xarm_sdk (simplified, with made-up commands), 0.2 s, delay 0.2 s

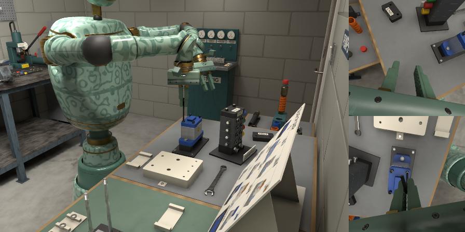R 517 -112 189, 1 1 -100, -93 -37 -1, 5. L 516 173 176, 48 -32 -82, -54 -84 0, 30. Base. Camera 908 -999 506, -41 84 -35, 90 43 0
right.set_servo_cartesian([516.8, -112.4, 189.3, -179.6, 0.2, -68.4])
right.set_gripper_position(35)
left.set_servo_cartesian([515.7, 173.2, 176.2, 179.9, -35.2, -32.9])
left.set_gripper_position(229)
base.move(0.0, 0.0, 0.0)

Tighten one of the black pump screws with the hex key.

right.set_servo_cartesian([515.5, -112.3, 188.8, -179.9, 0.4, -118.7])
right.set_gripper_position(0)
left.set_servo_cartesian([515.9, 173.4, 176.0, 179.8, -35.2, -32.8])
base.move(-0.1, 0.0, 0.0)
